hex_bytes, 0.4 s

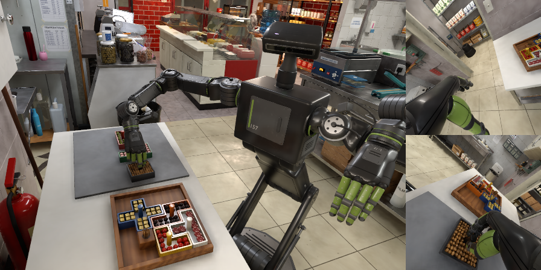R -211 624 907, 0 100 0, 43 0 -90, 7, tips 15 32 124, 24 54 125, 6 54 125, -10 41 65, -22 39 59. L 343 380 456, 0 100 0, 70 0 71, 96, tips 15 12 123, 21 -106 124, 4 -106 125, -13 -107 122, -28 -104 102. Base. Camera 684, 3 46 89, 100 -7 0

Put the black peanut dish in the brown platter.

7F580276A800800800FFF8068127FA7FA7E98018047F37FB8018007DB80980D7DD8037FC800800800800000800800800800800800800800800800800800800800800800800800
